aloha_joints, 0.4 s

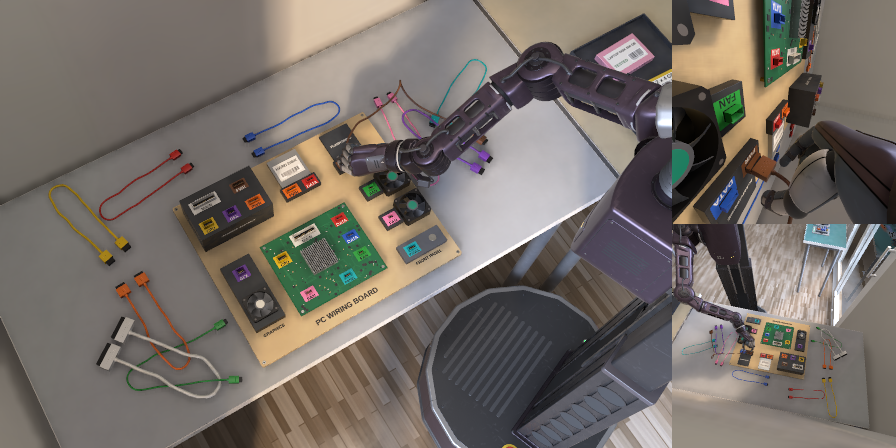R joints 65 14 -108 79 -8 -46 34, 588 50 63, 76 -28 -59, 35 94 0, 19, tips 13 17 105, 12 61 105, 6 37 57, -9 35 50, -18 34 46. Torso joints 734. Base. Camera 138 743 1583, 22 -33 -92, -78 -62 3
[1.128, 0.237, -1.884, 1.386, -0.134, -0.808, 0.599, 0.24, 0.013, 0.017, 0.105, 0.012, 0.061, 0.105, 0.006, 0.037, 0.057, -0.009, 0.035, 0.050, -0.018, 0.034, 0.046, 0.734, 0.000, 0.000, 0.000]

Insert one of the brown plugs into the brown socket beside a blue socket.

[1.128, 0.255, -1.884, 1.409, -0.139, -0.814, 0.598, 0.25, 0.013, 0.017, 0.105, 0.012, 0.062, 0.105, 0.006, 0.037, 0.062, -0.009, 0.034, 0.054, -0.018, 0.033, 0.049, 0.734, 0.000, 0.000, 0.000]
